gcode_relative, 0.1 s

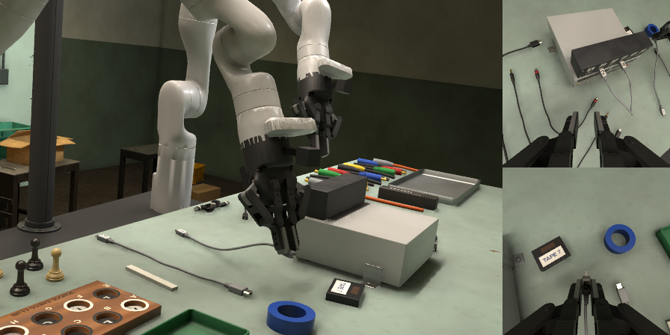R 552 -123 81, 43 -19 -88, -40 -92 0, 11. L 454 257 169, 34 -40 -85, -47 -86 21, 21. Camera 853 -903 340, -42 89 -19, 89 44 11

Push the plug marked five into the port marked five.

T1 G91 G1 X-11.5 Y16.4 Z11.0 A0.1 B-0.1 C1.1 S0.0
